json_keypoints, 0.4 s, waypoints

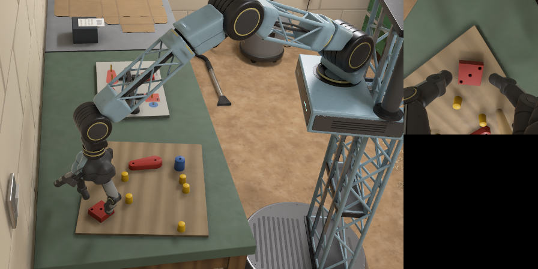R 780 455 934, -1 0 -100, 84 -55 -1, 64, tips 0 -45 176, 30 125 156, 0 43 178, -30 125 157. Base. Camera 540 1535 2031, -3 -79 -61, -100 -3 9
{"arm": {"points": [781.0, 454.5, 1053.7, 745.2, 477.7, 933.9, 815.4, 431.6, 933.4], "thumb": [0.0, -44.7, 176.1], "index": [30.3, 125.2, 156.4], "middle": [0.0, 42.6, 178.1], "ring": [-30.3, 124.6, 157.2]}, "base": [0.0, 0.0, 0.000]}

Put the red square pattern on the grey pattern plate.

{"arm": {"points": [782.2, 454.4, 1024.9, 746.5, 478.0, 905.1, 817.1, 431.6, 904.7], "thumb": [0.0, -45.1, 176.1], "index": [30.3, 124.9, 156.7], "middle": [0.0, 43.2, 178.2], "ring": [-30.3, 123.8, 156.9]}, "base": [0.2, 0.0, 0.000]}
